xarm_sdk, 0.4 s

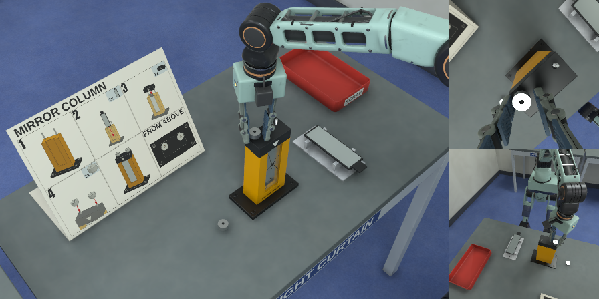R 639 183 242, 0 -1 -100, -54 -84 1, 33. Base. Camera 85 799 1128, 48 -45 -75, -69 -73 0
arm.set_servo_cartesian([639.3, 182.6, 241.7, 179.7, -0.5, -32.7])
arm.set_gripper_position(202)
base.move(0.0, 0.0, 0.0)

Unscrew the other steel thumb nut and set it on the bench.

arm.set_servo_cartesian([639.9, 182.8, 239.8, 180.3, -0.5, -83.1])
